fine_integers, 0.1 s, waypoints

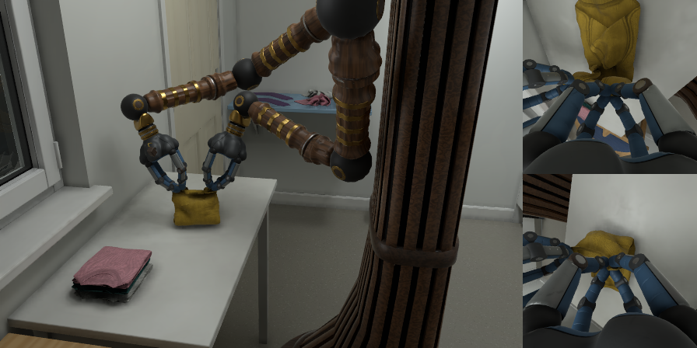R 592 -99 926, -45 5 -89, 79 -43 -43, 7, tips 0 -14 177, 13 -3 178, -2 12 178, -12 1 177. L 487 -127 925, 35 28 -89, -44 -79 -42, 4, tips 0 14 176, 9 2 173, 0 -10 174, -14 -2 175. Base. Camera 85 1178 1521, 17 -91 -38, -98 -18 -1
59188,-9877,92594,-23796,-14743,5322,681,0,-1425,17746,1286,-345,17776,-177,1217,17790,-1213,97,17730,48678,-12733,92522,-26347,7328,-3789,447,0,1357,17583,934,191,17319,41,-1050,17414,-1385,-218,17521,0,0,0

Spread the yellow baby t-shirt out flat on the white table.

59633,-11360,92033,-24129,-14833,5493,0,0,-1105,17593,775,-45,17453,-19,608,17476,-763,-45,17495,49187,-14295,92007,-26564,7319,-4123,0,0,726,17216,249,-22,16921,-20,-366,16972,-367,-14,16949,-30,-53,-3
